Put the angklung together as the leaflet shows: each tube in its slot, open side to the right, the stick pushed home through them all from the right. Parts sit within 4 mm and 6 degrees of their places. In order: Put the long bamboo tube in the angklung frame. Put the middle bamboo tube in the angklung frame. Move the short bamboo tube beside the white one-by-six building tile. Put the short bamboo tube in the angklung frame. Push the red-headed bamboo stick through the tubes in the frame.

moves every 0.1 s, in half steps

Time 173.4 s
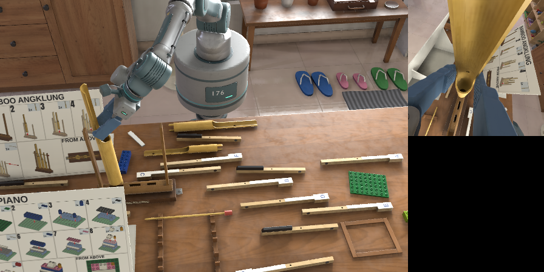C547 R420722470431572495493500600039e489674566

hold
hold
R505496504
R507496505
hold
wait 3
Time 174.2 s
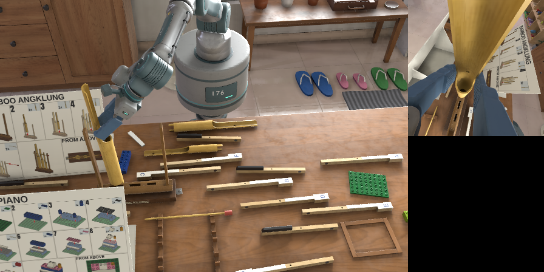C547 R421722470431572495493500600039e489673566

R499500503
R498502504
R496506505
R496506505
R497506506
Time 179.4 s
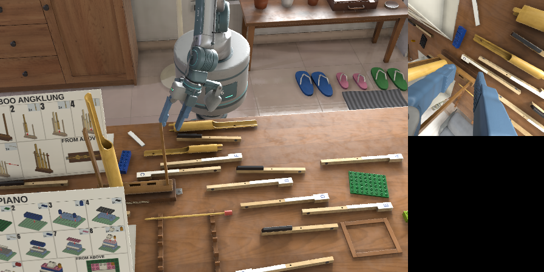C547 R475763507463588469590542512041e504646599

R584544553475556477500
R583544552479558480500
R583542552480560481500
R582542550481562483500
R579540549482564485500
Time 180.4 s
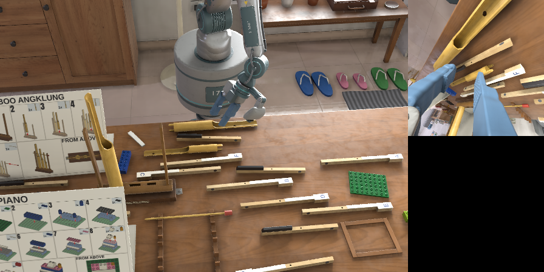C547 R515783531452585478553508415041e525649596

R568524551473558513500
R565524553475554521500
R560530553478550526500
R548534544483540526500
R532536532489528520500
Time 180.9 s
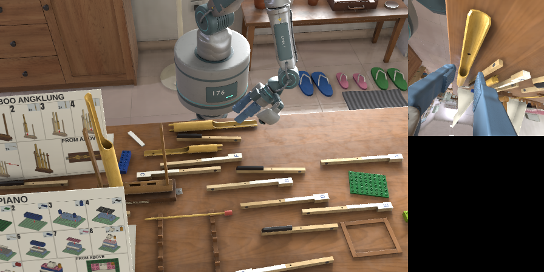C547 R530791543430570487513496401041e547660588

R515526519494516510500
R503514510
hold
hold
hold
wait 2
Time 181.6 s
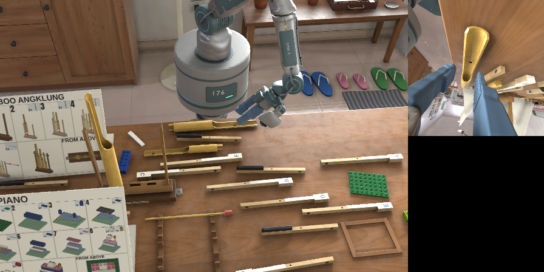C547 R531794544428568490509494401041e552665586

R497498499
R495498499
hold
hold
hold
R498504501
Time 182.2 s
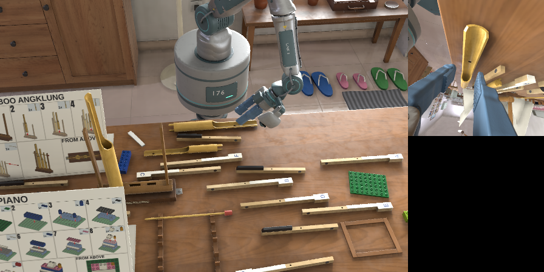C547 R531794544428568490509494401041e552665585

R497512502
R497522502
R495526503500500500496
R497526502
R497522502
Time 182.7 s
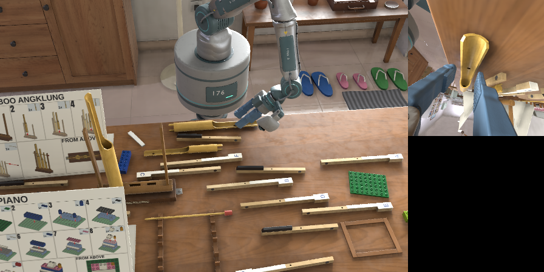C547 R530799544427568490509495401038e554669583

R499516503
R498510504
R499504503
R498502504
R498502504500500500462
hold
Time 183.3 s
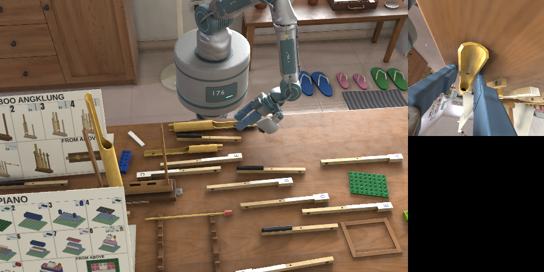C547 R531802544427568489509494401037e555671581

hold
hold
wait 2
R498500504
R497494502500500496500
R497482502499500491500
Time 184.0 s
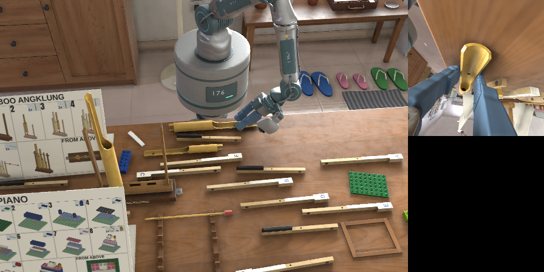C547 R530802545428568489509494401032e555670582

R494466501501500486500
R494454501502500483500
R494456501502502483500
R494468501502502487500
R496484500
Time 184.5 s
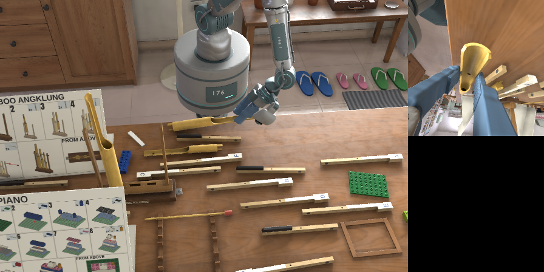C547 R529793545437577490508494401032e545660588

hold
R500496500
hold
hold
R495486503500500496500
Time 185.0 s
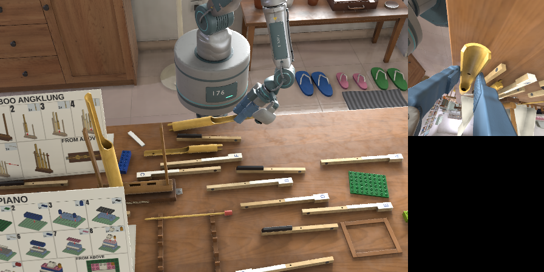C547 R529792544438578491508494400032e544659589

R491470501500500488500
R480442502502500476500
R471420505503498466500
R460406511503494457500
R453404518504490454500
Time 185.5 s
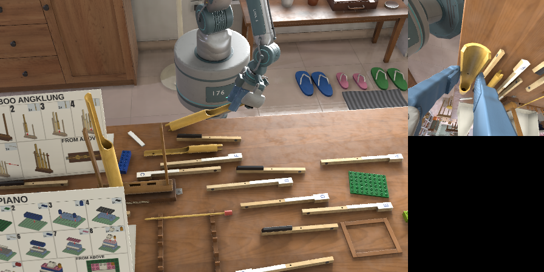C547 R523775546461592491510494401032e527645604

R444406523506486455500
R437410527509482456500
R429416529512478456500
R424422528513474458500
R420430521513472458500
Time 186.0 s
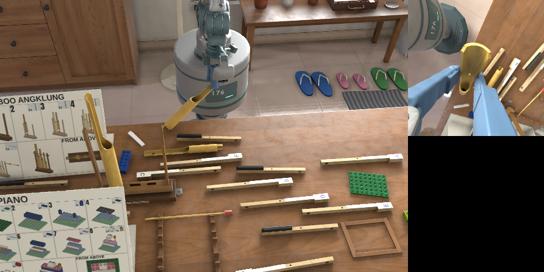C547 R505754552501600495525495403032e509636632

R418438515516470459500
R413444506517468461500
R412450500520466463500
R412456491521464465500
R414460483524464465500
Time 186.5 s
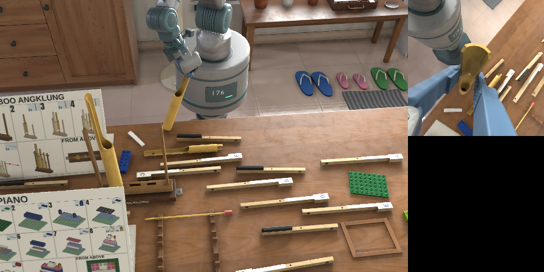C547 R483741551533594514550495413032e500638622

R419462471524464470500
R425462465523462475500
R436466465517458486500
R451474471512454493500
R468484481505450501500
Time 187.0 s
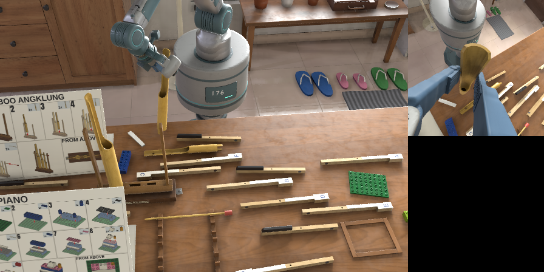C547 R467732543537584539576497435032e485649599

R480492486502446503500
R487494489500446504500
R484494484499446505500
R481492479499446505500
R475486473499446503500
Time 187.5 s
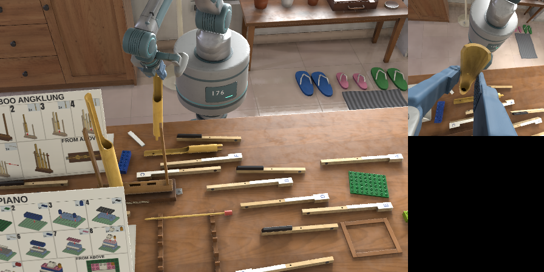C547 R462731538512586550597500477032e488652592

R470482464502446503500
R466480457500448504500
R463480452500448504500
R461476448500446504500
R461476444500446504500
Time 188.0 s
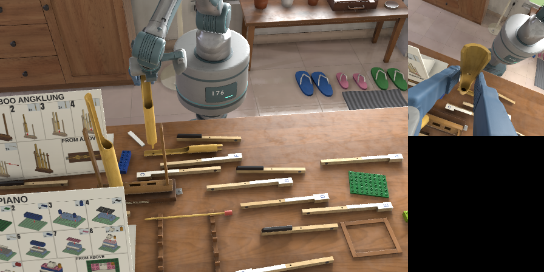C547 R452726526486585551597503523032e490657584

R463476440499446505500
R465478439499446505500
R469480437499446505500
R473482437499446505500
R477482435499446505500
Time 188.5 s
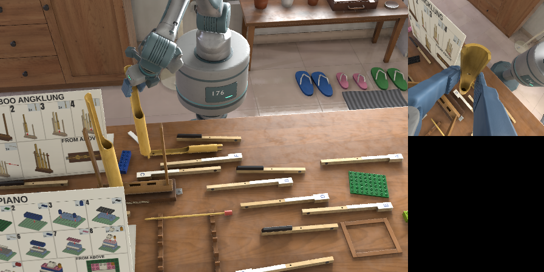C547 R444722510461584538576506564032e492661578

R481482435498446504500
R484484433499446503500
R484484431500446504500
R484486428504448507500
R488486426507448508500
